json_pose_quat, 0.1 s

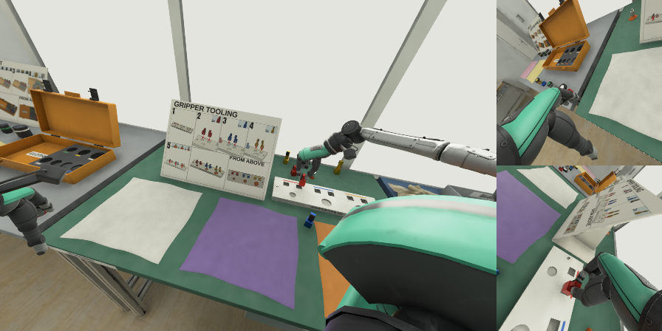R 359 -563 900, -2 -3 -100, 85 53 -3, 2, tips 15 34 124, 16 56 126, 6 45 63, -10 43 56, -22 42 51. L 568 119 914, 0 0 -100, -100 0 0, 96, tips 15 12 123, 21 -106 124, 4 -106 125, -13 -107 122, -28 -104 102. Base. Head -40 29. Camera 142 -59 1276, 58 -57 -58, -64 -76 11
{"right": {"position": [0.359, -0.563, 0.900], "rotation": [0.001, -0.483, -0.875, 0.018], "gripper": 0.002, "thumb": [0.015, 0.034, 0.124], "index": [0.016, 0.056, 0.126], "middle": [0.006, 0.045, 0.063], "ring": [-0.010, 0.043, 0.056], "little": [-0.022, 0.042, 0.051]}, "left": {"position": [0.568, 0.119, 0.914], "rotation": [0.000, 0.707, -0.707, 0.000], "gripper": 0.096, "thumb": [0.015, 0.012, 0.123], "index": [0.021, -0.106, 0.124], "middle": [0.004, -0.106, 0.125], "ring": [-0.013, -0.107, 0.122], "little": [-0.028, -0.104, 0.102]}, "base": [0.000, 0.000, 0.000], "head": [-0.701, 0.498]}

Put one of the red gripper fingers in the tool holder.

{"right": {"position": [0.361, -0.564, 0.897], "rotation": [-0.004, -0.465, -0.885, 0.019], "gripper": 0.000, "thumb": [0.017, 0.054, 0.117], "index": [0.020, 0.036, 0.117], "middle": [0.006, 0.044, 0.063]}}
